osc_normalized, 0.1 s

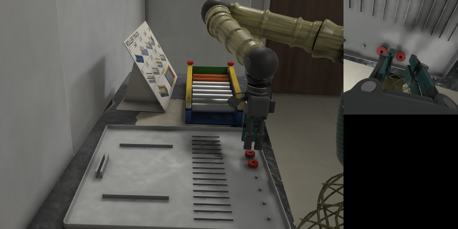R 472 31 823, 1 0 -100, -5 -100 0, 38. Base. Camera 720 989 1335, -1 -91 -41, -100 1 1

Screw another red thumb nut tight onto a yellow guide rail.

[0.006, 0.002, -0.027, 0.000, 0.000, 0.000, 0.25, 0.000, 0.000, 0.000]
